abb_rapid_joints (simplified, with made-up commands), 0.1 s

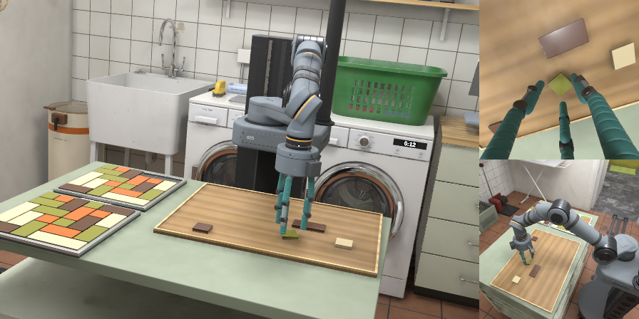R joints -53 41 48 79 -17 63 -28, 588 216 44, 0 0 -100, -39 92 0, 61. Torso joints 704. Camera 1891 456 573, -92 -27 -27, -31 95 9
MoveAbsJ [-53.2,41.5,47.6,78.9,-16.9,62.7,-28.4], v10, fine, tool0;
g_MoveTo 61.0;
Set_torso [704.0];

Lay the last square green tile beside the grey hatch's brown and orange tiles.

MoveAbsJ [-53.2,41.6,48.1,79.0,-16.6,62.0,-28.4], v20, fine, tool0;
